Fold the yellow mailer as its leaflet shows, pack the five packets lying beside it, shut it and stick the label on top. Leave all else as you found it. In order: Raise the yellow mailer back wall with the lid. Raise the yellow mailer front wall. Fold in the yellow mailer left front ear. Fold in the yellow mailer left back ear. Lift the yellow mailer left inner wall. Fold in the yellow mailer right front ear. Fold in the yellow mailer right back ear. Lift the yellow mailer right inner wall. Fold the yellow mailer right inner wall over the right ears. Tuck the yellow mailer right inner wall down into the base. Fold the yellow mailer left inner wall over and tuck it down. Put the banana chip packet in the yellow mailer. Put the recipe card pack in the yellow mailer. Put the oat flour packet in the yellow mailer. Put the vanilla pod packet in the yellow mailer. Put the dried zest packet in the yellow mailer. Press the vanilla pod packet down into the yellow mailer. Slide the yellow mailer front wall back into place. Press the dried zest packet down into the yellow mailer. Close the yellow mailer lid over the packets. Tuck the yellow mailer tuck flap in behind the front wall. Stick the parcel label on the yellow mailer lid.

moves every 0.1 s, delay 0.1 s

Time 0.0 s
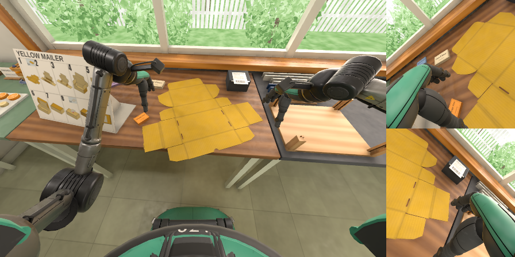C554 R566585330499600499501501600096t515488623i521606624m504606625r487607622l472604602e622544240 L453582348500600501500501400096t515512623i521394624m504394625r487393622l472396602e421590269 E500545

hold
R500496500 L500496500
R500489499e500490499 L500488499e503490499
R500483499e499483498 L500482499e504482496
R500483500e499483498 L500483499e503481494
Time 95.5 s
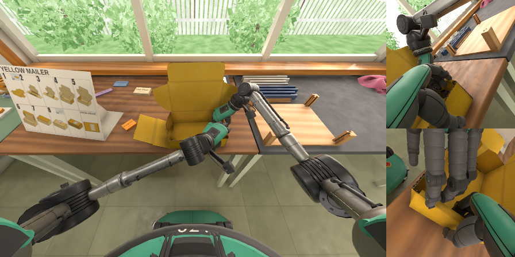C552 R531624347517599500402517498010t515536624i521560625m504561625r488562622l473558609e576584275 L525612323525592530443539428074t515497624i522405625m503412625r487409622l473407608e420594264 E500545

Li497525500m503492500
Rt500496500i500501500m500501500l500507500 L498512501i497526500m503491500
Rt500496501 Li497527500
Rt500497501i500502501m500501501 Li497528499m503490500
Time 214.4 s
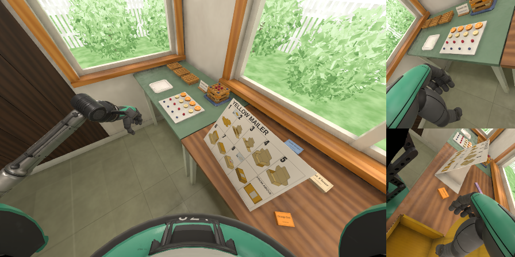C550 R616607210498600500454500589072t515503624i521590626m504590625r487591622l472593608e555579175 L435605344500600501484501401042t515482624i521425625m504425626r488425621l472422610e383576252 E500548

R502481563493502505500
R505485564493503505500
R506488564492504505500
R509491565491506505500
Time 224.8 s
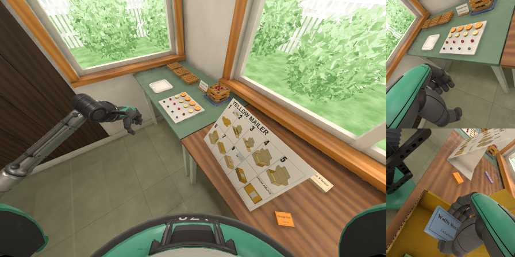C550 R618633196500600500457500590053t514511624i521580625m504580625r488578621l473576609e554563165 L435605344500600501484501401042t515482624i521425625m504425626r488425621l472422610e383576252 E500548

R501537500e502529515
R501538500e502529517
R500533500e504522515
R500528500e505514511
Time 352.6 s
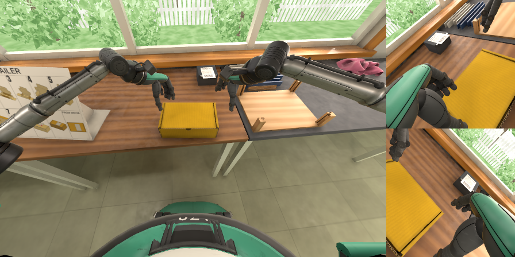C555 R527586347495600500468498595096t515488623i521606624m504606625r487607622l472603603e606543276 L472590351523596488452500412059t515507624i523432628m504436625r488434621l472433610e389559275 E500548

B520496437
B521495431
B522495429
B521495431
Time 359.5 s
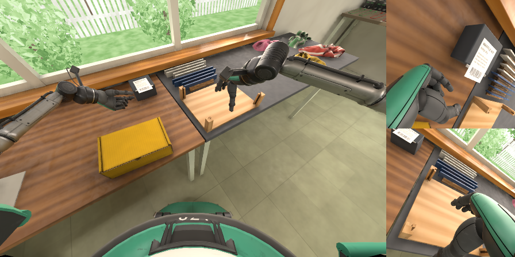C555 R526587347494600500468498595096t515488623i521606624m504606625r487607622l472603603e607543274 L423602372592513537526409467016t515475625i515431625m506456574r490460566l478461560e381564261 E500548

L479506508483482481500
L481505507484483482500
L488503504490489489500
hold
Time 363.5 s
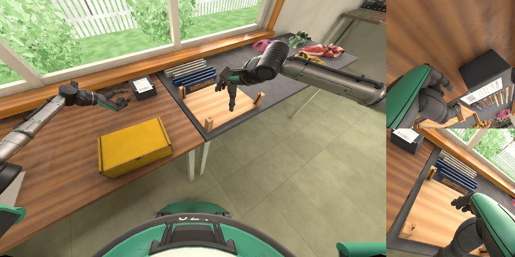C555 R526586347494600500468498595096t515488623i521606624m504606625r487607622l472603603e607543274 L416609381580500560500400500016t515475624i515431625m506456574r490460566l479461560e387567267 E500548

L510504507
hold
hold
L500500500
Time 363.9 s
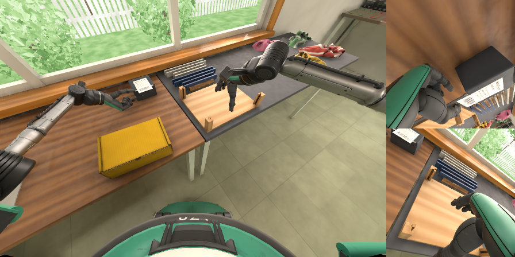C555 R526586347494600500468498595096t515488623i521606624m504606625r487607622l472603603e607543274 L419610383580500560500400500016t515475624i515431625m506456574r490460566l479461560e391568271 E500548

hold
hold
hold
hold
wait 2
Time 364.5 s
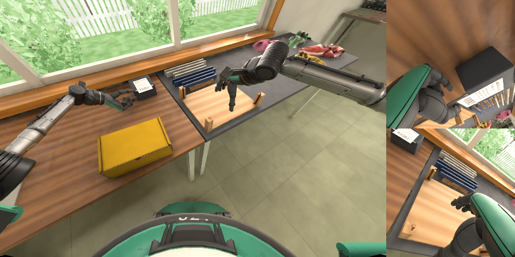C555 R526586347494600500468498595096t515488623i521606624m504606625r487607622l472603603e607543274 L419611383580500560500400500016t515475624i515431625m506456574r490460566l479461560e391568271 E500548

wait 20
L507499505
L515499510500499500500
L519500513
L517500512
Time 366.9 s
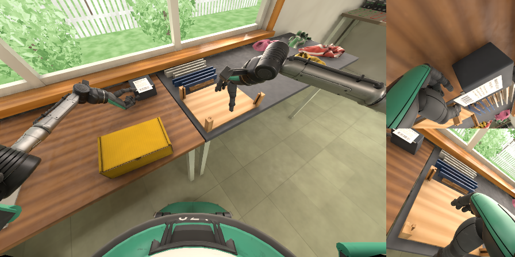C555 R526586347494600500468498595096t515488623i521606624m504606625r487607622l472603603e607543274 L423611386580500560500400500016t515475624i515431625m506456574r490460566l479461560e393569273 E500548

L510499508
hold
hold
hold
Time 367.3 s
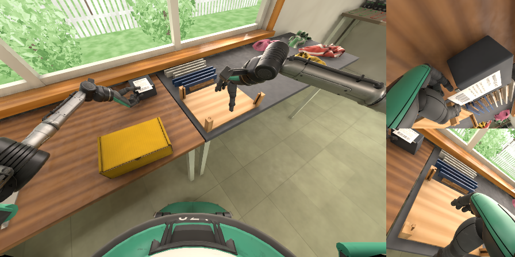C555 R526587347494600500468498595096t515488623i521606624m504606625r487607622l472603603e607543274 L427611389580500560500400500016t515475624i515431625m506456574r490460566l479461560e396569276 E500548

hold
Lt500497500i500502500
Lt500495500i500504500
Lt500495500
Lt500495500i500504500
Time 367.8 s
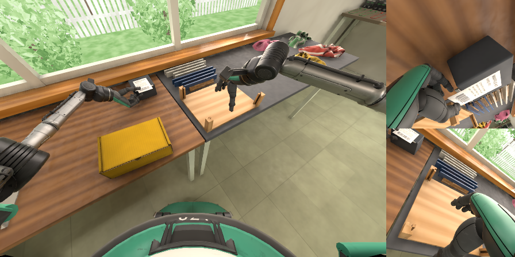C555 R526587347494600500468498595096t515488623i521606624m504606625r487607622l472603603e607543274 L427611389580500561500400500013t515473624i515433625m506457574r490460566l479461560e396569276 E500548

Lt500496500i500504500
Lt500496500i500504500
Lt500496500i500504500
Lt500496500i501505500
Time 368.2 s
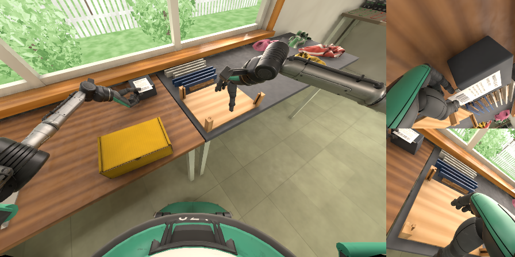C555 R526587347494600500468498595096t515488623i521606624m504606625r487607622l472603603e607543274 L427611389580500561500400500005t515467624i515437625m506457574r490460566l479461560e396569276 E500548

Lt500496500i501505500
Lt500496500i501505500
Lt500496500i500505500
Lt500496500i500505500
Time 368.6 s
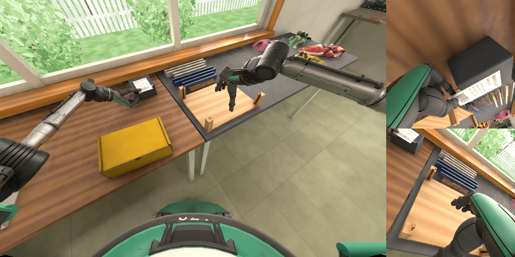C555 R526587347494600500468498595096t515488623i521606624m504606625r487607622l472603603e607543274 L427611389580500561500400500000t515462624i516444626m506457574r490460566l479461560e396569276 E500548

Lt499495500i500505500
Lt500495498i501505498
Lt502479491i504520490m500500498r500500498l500500498
Lt505465480i508534478m500500497r500500497l501500497
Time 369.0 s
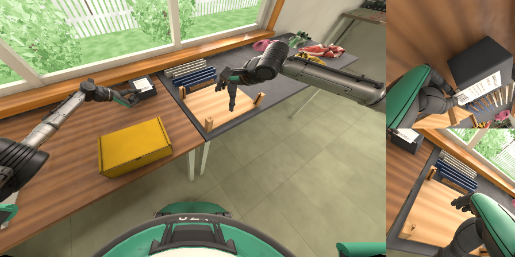C555 R526586347494600500468498595096t515488623i521606624m504606625r487607622l472603603e607543274 L427610389580500561500400500000t515459625i516447626m506457574r490460566l479461560e396569276 E500548

Lt506460474i509539472m500500497
Lm500500497r500500497l501499497
Lt506461475i509538473m500500497r500500497
Lm500500497l500500498
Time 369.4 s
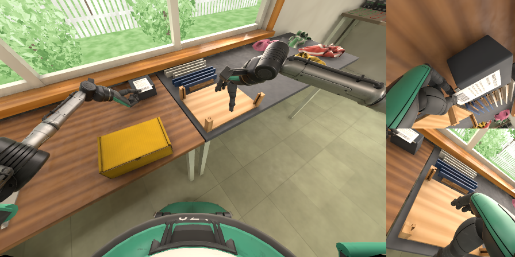C555 R526587347494600500468498595096t515488623i521606624m504606625r487607622l472603603e607543274 L427610389580500561500400500000t515457623i517449625m506456570r490460562l479460556e396569276 E500548

Lm500500497r500500497l500500498
Lm500500497l500500498
L499499499
L499492499m500500497r500499498l500499498
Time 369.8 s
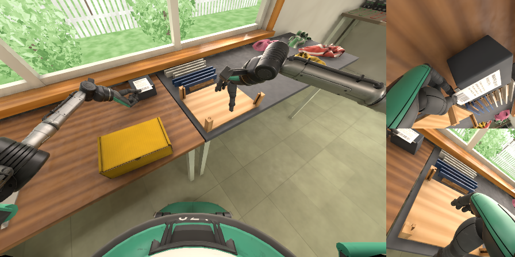C555 R526587347494600500468498595096t515488623i521606624m504606625r487607622l472603603e607543274 L427610389580500561500400500000t515457623i517448625m506456567r490460559l479460553e396569276 E500548

L499484499
L497475498
L496469496m500499498r499499498l500499499e485488494
L496467496
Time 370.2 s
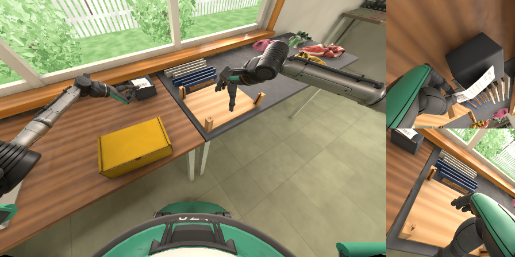C555 R526586347494600500468498595096t515488623i521606624m504606625r487607622l472603603e607543274 L426603389579500561500400500000t515456623i517448625m506456564r490459557l478459552e394567275 E500548

L496471497
L498482499r500498499
hold
hold
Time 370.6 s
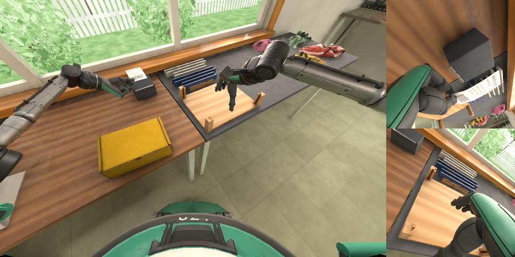C555 R526586347494600500468498595096t515488623i521606624m504606625r487607622l472603603e607543274 L425593387580500561500400500000t515456623i517448625m506455563r490457556l478458551e389562273 E500548

hold
hold
hold
hold
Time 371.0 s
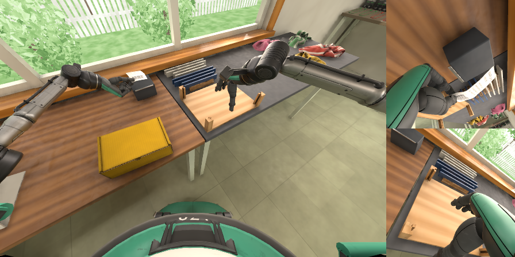C555 R526586347494600500468498595096t515488623i521606624m504606625r487607622l472603603e607543274 L425593387580500560500400500000t515456623i517448625m506455563r490457556l478458551e389562273 E500548

hold
L503499497
L516497487500503501500
L530495476499507502500
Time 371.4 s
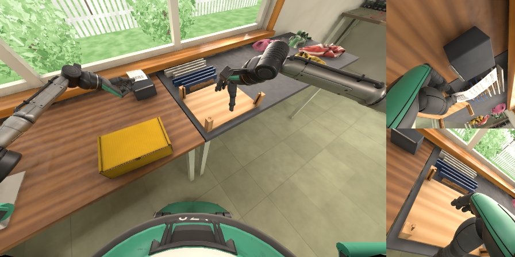C555 R526586347494600500468498595096t515488623i521606624m504606625r487607622l472603603e607543274 L426593386580500560500400500000t515456623i517448625m506455563r490457556l478458551e388562272 E500548

L536493470499509503500
L538493469499509503500
L538493470498509502500
L538493470498509502500
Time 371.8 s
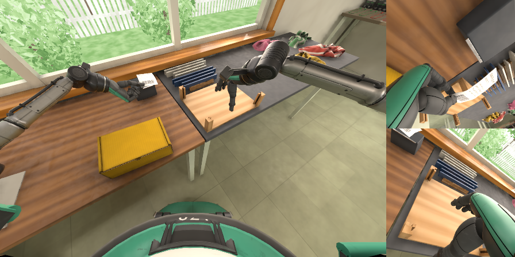C555 R526586347494600500468498595096t515488623i521606624m504606625r487607622l472603603e607543274 L442590373587505550505400501000t515456623i517448625m506455563r490457556l478458551e384562267 E500548

L538493470499509503500
L538493470499509502500e496495498
L538493470499509502500
L538493470499510502500
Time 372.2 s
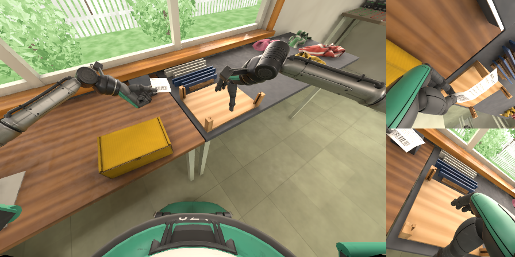C555 R526586347494600500468498595096t515488623i521606624m504606625r487607622l472603603e607543274 L459587359592509538508400502000t514456623i517448625m506455563r490457556l478458551e381560264 E500548

L538493470499510503500
L539493470499509503500
L539493471499509503500t508462476i509539472
L538493471498509503500
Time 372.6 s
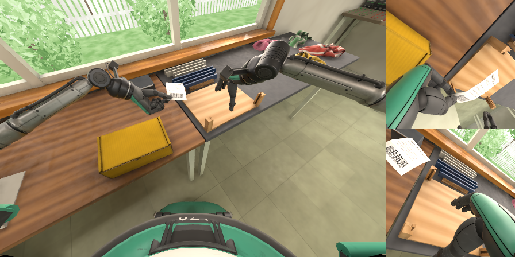C555 R526586347494600500468498595096t515488623i521606624m504606625r487607622l472603603e607543274 L476585345596513526513401502000t514456623i517448625m506455563r490457556l478458551e382560265 E500548

L538493470498509502500
L536494472499508502500
L522496483500505502500
L507498494
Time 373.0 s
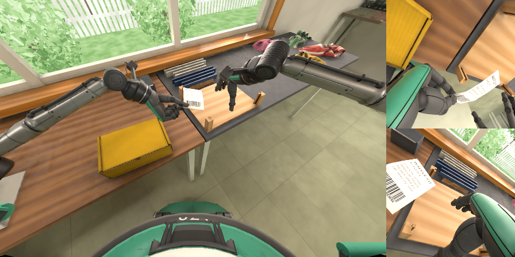C555 R526586347494600500468498595096t515488623i521606624m504606625r487607622l472603603e607543274 L490582333597517515517401502000t514456623i517448625m506455563r490457556l478458551e386562270 E500548

hold
L499500500
hold
hold
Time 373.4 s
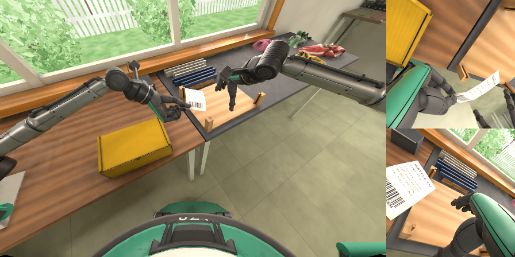C555 R526586347494600500468498595096t515488623i521606624m504606625r487607622l472603603e607543274 L492582332598518513518402502000t514456623i517448625m506455563r490457556l478458551e387562271 E500548

hold
B499500503
B496502513
Lt509463476 B492505528
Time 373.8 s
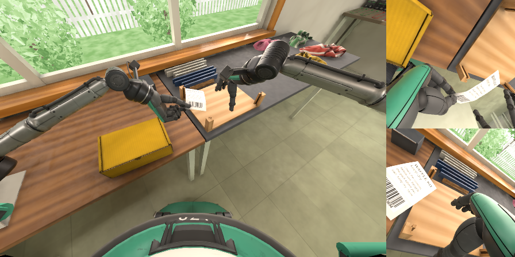C555 R526586347494600500468498595096t515488623i521606624m504606625r487607622l472603603e607543274 L491582332598518513518402502000t514456623i517448625m506455563r490457556l478458551e387562271 E500548

B488507543
L498499498500500499500 B485508556
B482509565
L500499499 B481510569
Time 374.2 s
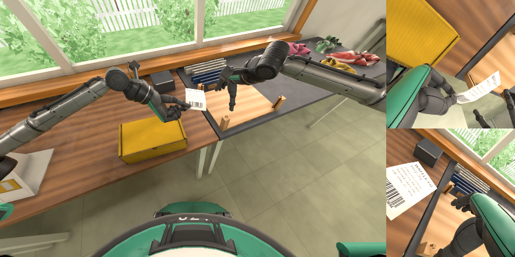C555 R526586347494600500468498595096t515488623i521606624m504606625r487607622l472603603e609543272 L492582332598517513517401502000t514456623i517448625m506455563r490457556l478458551e389562274 E500548

B481509569
B481509566
B483508558
B487507546
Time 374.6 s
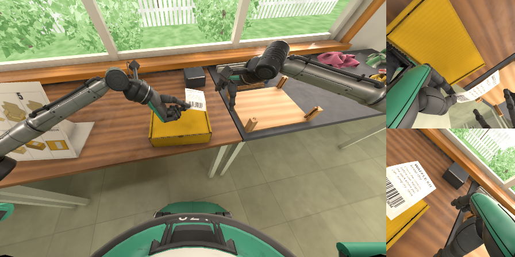C555 R526586347494600500468498595096t515488623i521606624m504606625r487607622l472603603e609543273 L492582332598517513517401502000t514456623i517448625m506455563r490457556l478458551e389562274 E500548

B492505533
B496503517
hold
hold
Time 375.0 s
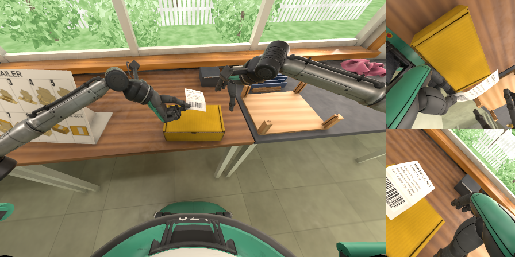C555 R527586347495600500468498595096t515488623i521606624m504606625r487607622l472603603e607543274 L492582332598517513517401502000t514456623i517448625m506455563r490457556l478458551e387562271 E500548

hold
hold
hold
Lt510463476
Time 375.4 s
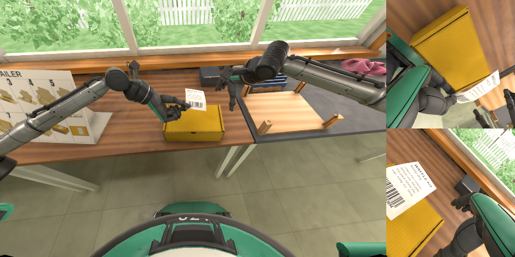C555 R526586347494600500468498595096t515488623i521606624m504606625r487607622l472603603e607543274 L492582332598517513517401502000t514456623i517448625m506455563r490457556l478458551e387562271 E500548

hold
hold
hold
hold
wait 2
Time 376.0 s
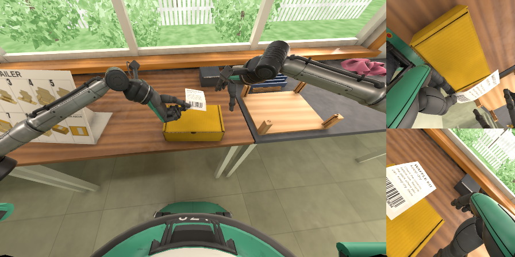C555 R526586347494600500468498595096t515488623i521606624m504606625r487607622l472603603e607543274 L492582332598517513517401502000t515456623i517448625m506455563r490457556l478458551e387562271 E500548

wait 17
Lt511463477i510539472
hold
hold
hold
hold
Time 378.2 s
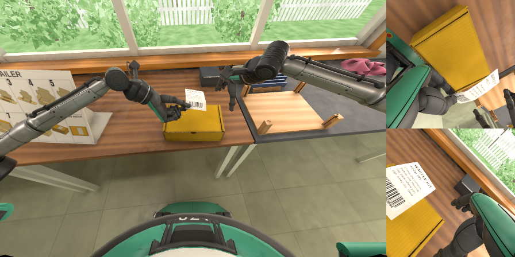C555 R526586347494600500468498595096t515488623i521606624m504606625r487607622l472603603e607543274 L492582332598517513517401502000t515456623i517448625m506455563r490457556l478458551e387562271 E500548

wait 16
R496503497500499500500t500507502i500498501m500498500r500498500l500498501 L500512499499500508500
R492505495t500510501i500495501m500495500r500495500l500496502 L500523498498500515500
R490507495500498500500t500509501m500495500l500496502 L500526498498500516500
R490507495t500505500i500494500m500495500r500495500l500495502 L500524498498500515500
